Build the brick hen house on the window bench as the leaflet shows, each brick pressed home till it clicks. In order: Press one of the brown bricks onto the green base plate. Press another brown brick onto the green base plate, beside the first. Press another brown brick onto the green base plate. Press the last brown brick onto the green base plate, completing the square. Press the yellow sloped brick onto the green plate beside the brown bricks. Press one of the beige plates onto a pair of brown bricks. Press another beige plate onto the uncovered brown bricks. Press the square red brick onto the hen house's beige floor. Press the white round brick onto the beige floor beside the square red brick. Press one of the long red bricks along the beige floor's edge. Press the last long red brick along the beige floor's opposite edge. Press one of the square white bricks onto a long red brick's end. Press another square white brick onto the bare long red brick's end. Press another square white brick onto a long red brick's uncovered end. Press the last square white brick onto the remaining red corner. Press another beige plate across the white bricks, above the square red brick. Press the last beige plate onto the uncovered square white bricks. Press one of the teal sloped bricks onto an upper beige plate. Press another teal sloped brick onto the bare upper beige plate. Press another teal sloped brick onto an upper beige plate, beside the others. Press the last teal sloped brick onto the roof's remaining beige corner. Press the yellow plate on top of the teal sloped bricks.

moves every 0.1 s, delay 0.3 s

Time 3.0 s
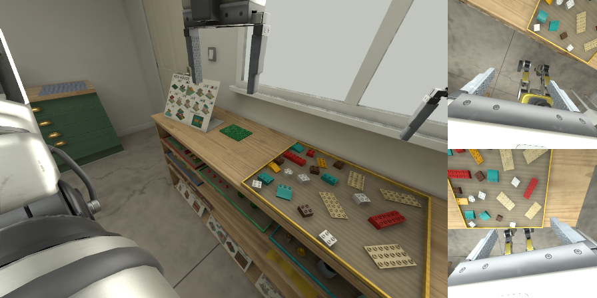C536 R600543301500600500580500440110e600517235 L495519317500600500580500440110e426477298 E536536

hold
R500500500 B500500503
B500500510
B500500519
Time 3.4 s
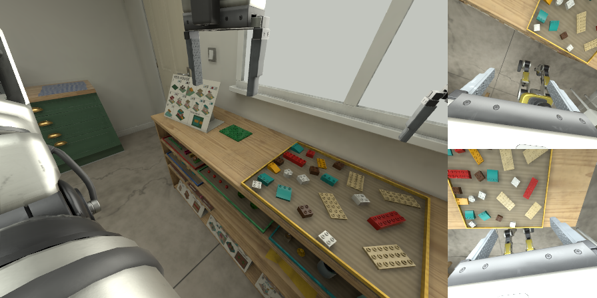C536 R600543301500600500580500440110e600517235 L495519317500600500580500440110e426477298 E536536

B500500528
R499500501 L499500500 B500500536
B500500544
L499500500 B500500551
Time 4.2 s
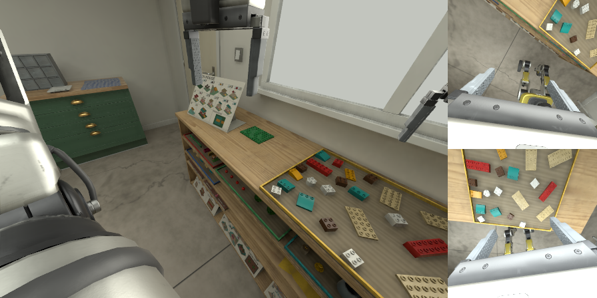C536 R600543302500600500580500440110e599517238 L495519317500600500580500441110e424477297 E536536

B500500577
B500500579
B500500581
B500500582
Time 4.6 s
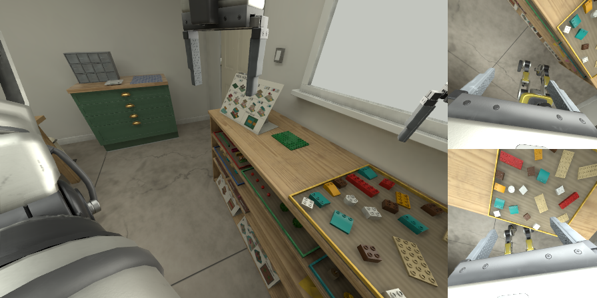C536 R599543302500600500580500440110e599516239 L494519317500600500580500441110e423477296 E536536

B500500581
B500500579
B500500576
B500500573
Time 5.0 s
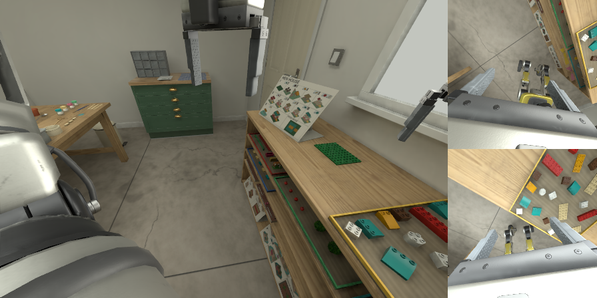C536 R599542302500600500580500440110e599516239 L494519317500600500580500441110e423477296 E536536

B500500568
B500500563
B500500557
R501500499 B500500550
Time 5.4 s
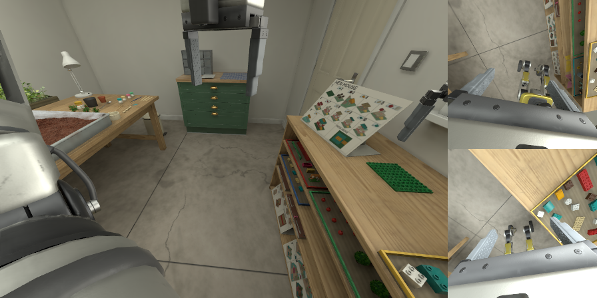C536 R599542302500600500580500440110e599516239 L494519317500600500580500441110e424477297 E536536

B500500542
L501500500 B500500535
B500500526
L501500500 B500500517
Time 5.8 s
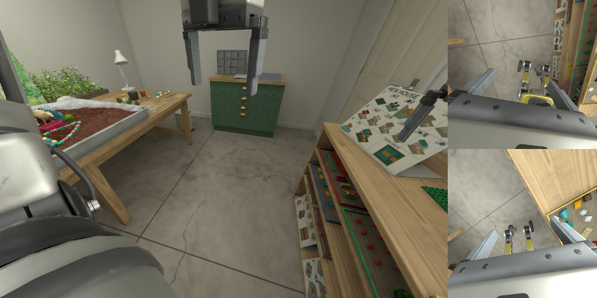C536 R600542302500600500580500440110e599516237 L494519317500600500580500440110e425477297 E536536

R501500499 B500500508
B504500502
B512500500
B524500500
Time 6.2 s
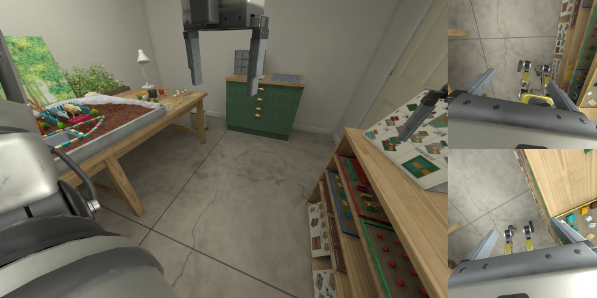C536 R600542302500600500580500440110e600516236 L495519317500600500580500440110e426477298 E536536

B535500500
B545500500
B553500500
L501500501 B559500500
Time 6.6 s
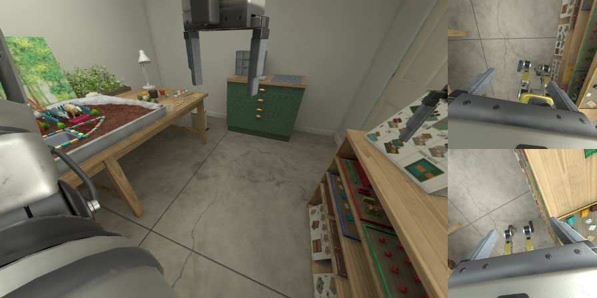C536 R600542301500600500580500440110e602517237 L495519317500600500580500440110e428477301 E536536

B563500500
B565500500
B565500500
B563500500
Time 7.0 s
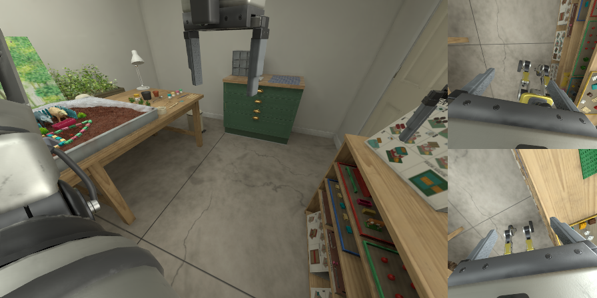C536 R600542301500600500580500440110e602517238 L495519317500600500580500441110e428477301 E536536

B559500500
B553500500
B546500500
B537500500
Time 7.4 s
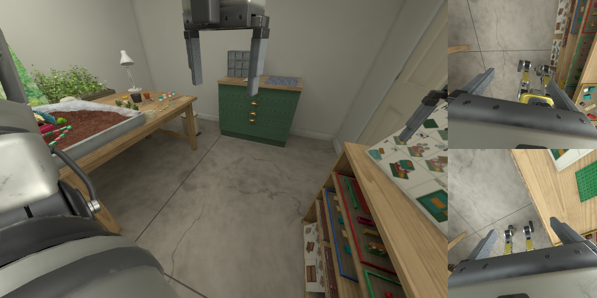C536 R600543301500600500580500440110e602516238 L495519317500600500580500441110e428477301 E536536

B527500500
B516500500
B506500499
B500500493
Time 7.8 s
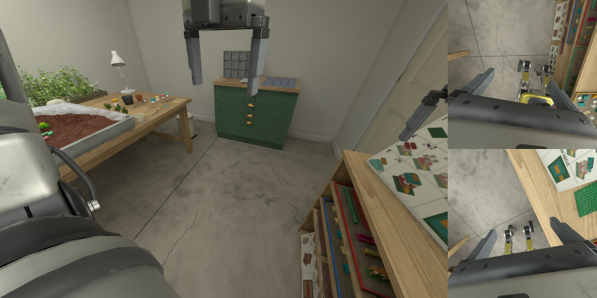C536 R600543301500600500580500440110e600516236 L495519317500600500580500441110e427477299 E536536

B499500482
B500500470
R502501499 B500500460
L501500500 B500500451
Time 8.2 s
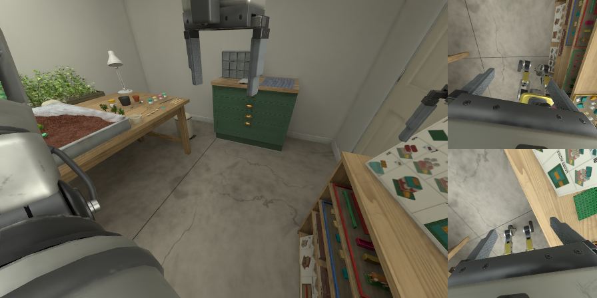C536 R600542301500600500580500440110e600517234 L495519317500600500580500440110e427477299 E536536

L501500499 B501500442
B501500435
B500500430
R500500499 B500500425
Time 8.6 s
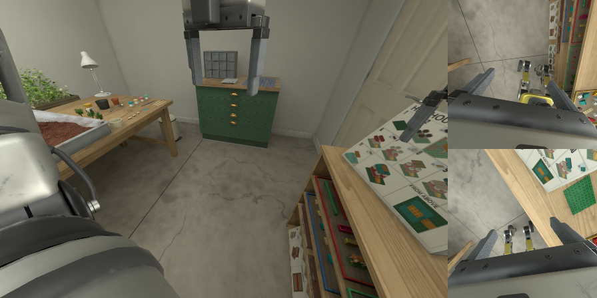C536 R600542301500600500580500440110e601517232 L495519317500600500580500440110e429477300 E536536

B500500423
B500500422
B500500423
R500500500 B500500425
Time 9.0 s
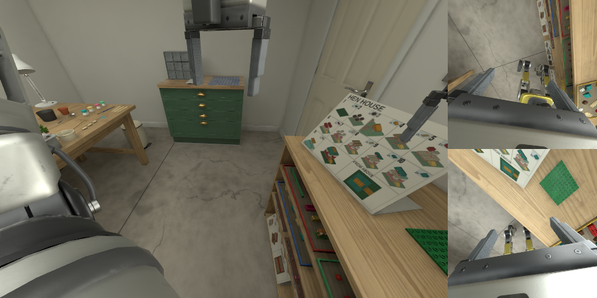C536 R600542301500600500580500440110e601517232 L495519317500600500580500440110e429477300 E536536

B500500429
B500500435
B500500443
B500500451
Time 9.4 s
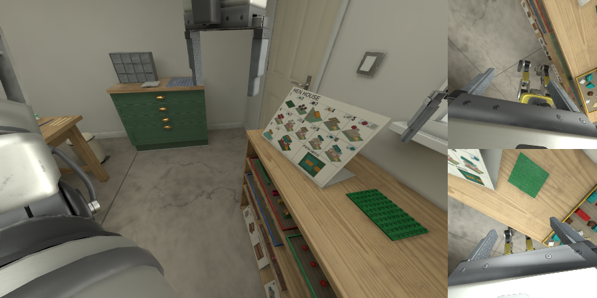C536 R600543301500600500580500440110e601517232 L495519317500600500580500440110e429476300 E536536

B500500460
R499500501 B500500471
L499500500 B500500482
hold
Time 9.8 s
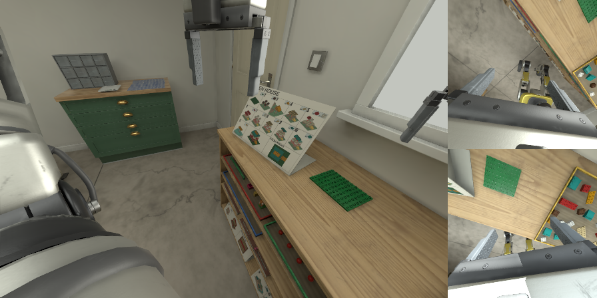C536 R600543301500600500580500440110e600517233 L495519317500600500580500441110e428477299 E536536

R499499501
hold
R500500500
L500500500
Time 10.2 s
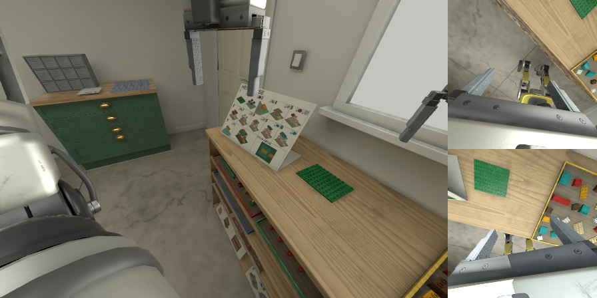C536 R600543301500600500580500440110e600517235 L495519317500600500580500441110e426477298 E536536

hold
hold
E498500
E484499
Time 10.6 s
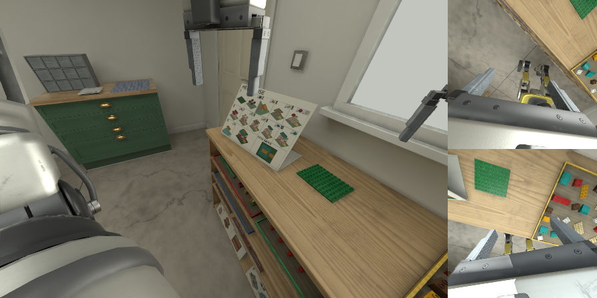C536 R600543301500600500580500440110e600517235 L495519317500600500580500440110e426477298 E536536

E458499
E425499
E394498
E369498
E355498
